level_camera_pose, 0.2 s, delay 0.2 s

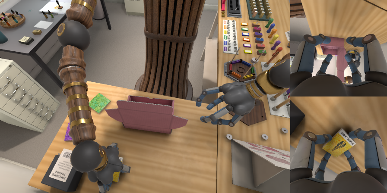R -180 702 74, 0 100 0, 99 0 -14, 65, tips 0 -42 179, 56 0 179, 0 42 179, -56 0 179. L 233 583 273, -57 82 -3, 62 40 -68, 75, tips 0 47 179, 48 0 178, 0 -48 179, -47 0 178. Base. Camera 728, -5 85 53, 100 5 0
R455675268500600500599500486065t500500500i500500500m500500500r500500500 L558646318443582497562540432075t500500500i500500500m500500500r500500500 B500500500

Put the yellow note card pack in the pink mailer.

R455663269500600500599500486050t500508497i487499497m500489496r513499497 Li500501500
